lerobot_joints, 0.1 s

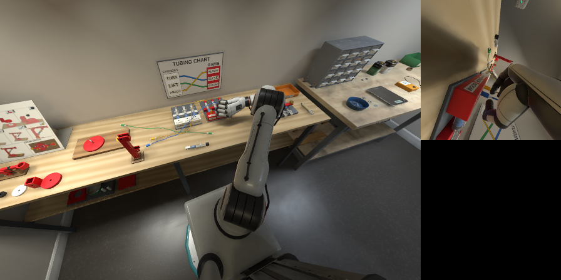R joints 41 61 68 25 120 107, 702 -204 932, 81 50 -30, -53 85 0, 7, tips 25 46 155, 25 87 157, 9 62 105, -14 57 94, -30 55 85. Torso joints 532. Base. Camera 10 127 1589, 55 -22 -81, -37 -93 0
{"j1.pos": 41.0, "j2.pos": 60.8, "j3.pos": 67.6, "j4.pos": 25.0, "j5.pos": 119.8, "j6.pos": 107.4, "grip.pos": 5, "thumb_x.pos": 24.7, "thumb_y.pos": 46.4, "thumb_z.pos": 154.8, "index_x.pos": 25.0, "index_y.pos": 87.1, "index_z.pos": 156.9, "middle_x.pos": 9.3, "middle_y.pos": 61.8, "middle_z.pos": 104.9, "ring_x.pos": -14.0, "ring_y.pos": 57.4, "ring_z.pos": 93.6, "little_x.pos": -30.4, "little_y.pos": 55.2, "little_z.pos": 84.7, "t1.pos": 531.5, "forward.pos": 0.0, "left.pos": 0.0, "turn_left.pos": 0.0}

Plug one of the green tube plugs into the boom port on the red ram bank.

{"j1.pos": 41.8, "j2.pos": 59.0, "j3.pos": 69.0, "j4.pos": 23.8, "j5.pos": 121.0, "j6.pos": 106.8, "grip.pos": 9, "thumb_x.pos": 24.7, "thumb_y.pos": 42.4, "thumb_z.pos": 154.8, "index_x.pos": 25.0, "index_y.pos": 91.1, "index_z.pos": 156.9, "middle_x.pos": 9.3, "middle_y.pos": 62.0, "middle_z.pos": 105.2, "ring_x.pos": -14.1, "ring_y.pos": 57.4, "ring_z.pos": 93.6, "little_x.pos": -29.7, "little_y.pos": 55.3, "little_z.pos": 84.1, "t1.pos": 531.6, "forward.pos": 0.0, "left.pos": -0.1, "turn_left.pos": 0.0}
